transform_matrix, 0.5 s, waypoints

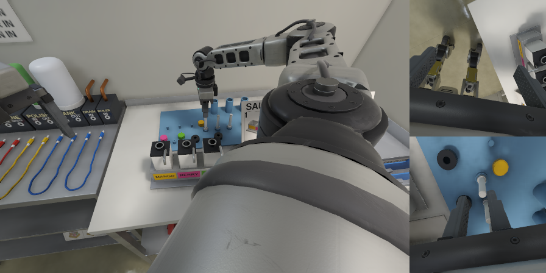R 350 -551 119, -1 1 -100, 60 -80 -1, 27. L 396 -78 335, 0 0 -100, 0 -100 0, 110. Base. Head -61 46. Camera 80 -71 540, 34 -61 -72, -87 -49 0
right matrix: 0.801 0.598 -0.007 0.350 0.598 -0.801 0.006 -0.551 -0.002 -0.009 -1.000 0.119; gripper: 0.027
left matrix: 1.000 0.002 0.001 0.396 0.002 -1.000 -0.001 -0.078 0.001 0.001 -1.000 0.335; gripper: 0.110
base: 0.000 0.000 0.000
head: -1.057 0.798

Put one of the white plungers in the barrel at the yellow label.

right matrix: 0.801 0.599 -0.005 0.350 0.599 -0.801 0.001 -0.559 -0.003 -0.004 -1.000 0.114
